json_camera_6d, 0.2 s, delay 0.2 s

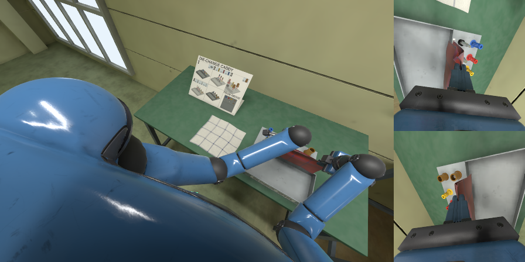R 577 149 650, 24 18 95, -50 87 -4, 3. L 409 55 708, 24 17 96, 49 -87 3, 3. Base. Camera 839, 0 -54 -84
{"right": {"position": [0.577, 0.149, 0.650], "rotation": [0.833, 0.466, -0.297, -0.497, 0.867, -0.036], "gripper": 0.003}, "left": {"position": [0.409, 0.055, 0.708], "rotation": [-0.837, -0.462, 0.293, 0.492, -0.870, 0.031], "gripper": 0.003}, "base": [0.000, 0.000, 0.000]}

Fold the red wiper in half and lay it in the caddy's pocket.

{"right": {"position": [0.575, 0.147, 0.650], "rotation": [0.833, 0.465, -0.300, -0.496, 0.867, -0.035], "gripper": 0.000}, "left": {"position": [0.408, 0.054, 0.709], "rotation": [-0.837, -0.461, 0.295, 0.491, -0.871, 0.030], "gripper": 0.000}, "base": [0.000, 0.001, 0.000]}
